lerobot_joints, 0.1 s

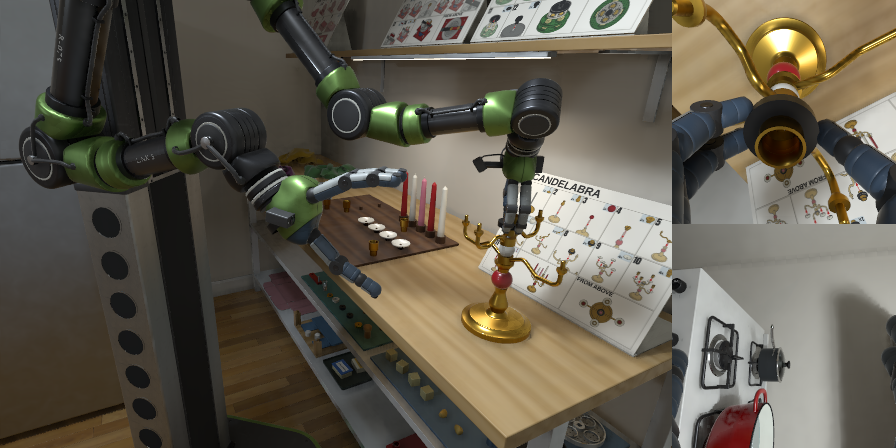R joints 10 -36 141 0 -63 0, 437 -286 342, 97 -18 -14, 14 -2 99, 126, tips 0 -75 146, 12 74 147, -12 74 147. L joints -18 36 65 -39 -112 -80, 642 102 239, 0 -1 -100, -5 100 -1, 39, tips 0 28 145, 12 -28 146, -12 -28 146. Torso joints 816. Base. Camera 505 -754 535, -23 90 -36, 97 25 0
{"right_j1.pos": 10.1, "right_j2.pos": -36.3, "right_j3.pos": 141.0, "right_j4.pos": -0.5, "right_j5.pos": -62.6, "right_j6.pos": 0.4, "right_grip.pos": 100, "right_thumb_x.pos": 0.0, "right_thumb_y.pos": -74.9, "right_thumb_z.pos": 145.6, "right_index_x.pos": 11.5, "right_index_y.pos": 73.7, "right_index_z.pos": 146.7, "right_middle_x.pos": -11.5, "right_middle_y.pos": 73.7, "right_middle_z.pos": 146.7, "left_j1.pos": -18.3, "left_j2.pos": 35.7, "left_j3.pos": 65.5, "left_j4.pos": -39.5, "left_j5.pos": -111.8, "left_j6.pos": -80.4, "left_grip.pos": 31, "left_thumb_x.pos": 0.0, "left_thumb_y.pos": 28.2, "left_thumb_z.pos": 144.9, "left_index_x.pos": 11.5, "left_index_y.pos": -28.2, "left_index_z.pos": 146.3, "left_middle_x.pos": -11.5, "left_middle_y.pos": -28.4, "left_middle_z.pos": 146.3, "t1.pos": 815.8, "forward.pos": 0.0, "left.pos": 0.0, "turn_left.pos": 0.0}

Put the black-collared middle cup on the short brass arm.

{"right_j1.pos": 10.1, "right_j2.pos": -36.4, "right_j3.pos": 141.1, "right_j4.pos": -0.4, "right_j5.pos": -62.5, "right_j6.pos": 0.4, "right_grip.pos": 100, "right_thumb_x.pos": 0.0, "right_thumb_y.pos": -74.8, "right_thumb_z.pos": 145.6, "right_index_x.pos": 11.5, "right_index_y.pos": 73.6, "right_index_z.pos": 146.8, "right_middle_x.pos": -11.5, "right_middle_y.pos": 73.6, "right_middle_z.pos": 146.8, "left_j1.pos": -19.0, "left_j2.pos": 30.6, "left_j3.pos": 74.0, "left_j4.pos": -40.2, "left_j5.pos": -100.3, "left_j6.pos": -99.5, "left_grip.pos": 20, "left_thumb_x.pos": 0.0, "left_thumb_y.pos": 19.2, "left_thumb_z.pos": 142.9, "left_index_x.pos": 11.5, "left_index_y.pos": -19.2, "left_index_z.pos": 143.3, "left_middle_x.pos": -11.5, "left_middle_y.pos": -19.3, "left_middle_z.pos": 144.2, "t1.pos": 815.8, "forward.pos": 0.0, "left.pos": 0.0, "turn_left.pos": 0.0}
